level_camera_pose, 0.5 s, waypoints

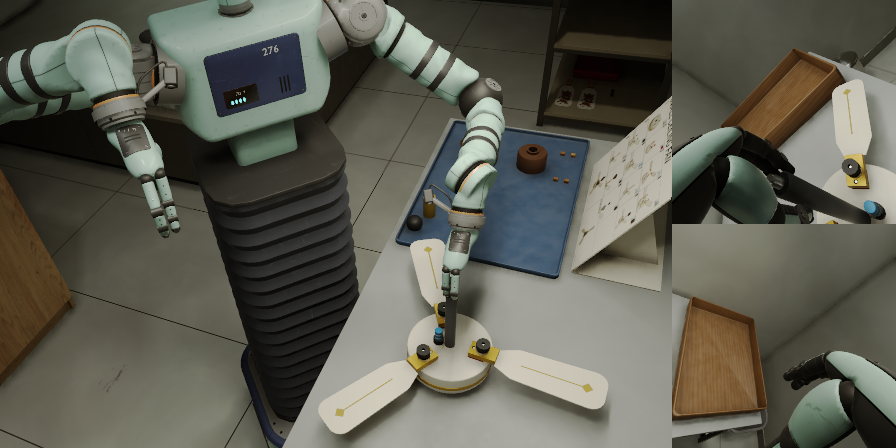R -280 527 639, 0 100 0, 38 0 -93, 81, tips 13 -10 103, 18 89 104, 3 90 105. L 131 894 790, 0 100 1, 29 -1 96, 30, tips 13 -18 104, 18 -60 105, 3 -61 105. Base. Camera 1938, -6 67 74, 100 10 0
R430632410500600500538500407081t500500500i500500500m500500500 L533723448500600501529499596030t500500500i500500500m500500500 B500500500

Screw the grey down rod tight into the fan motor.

L533723447500600500435500576030m500501500
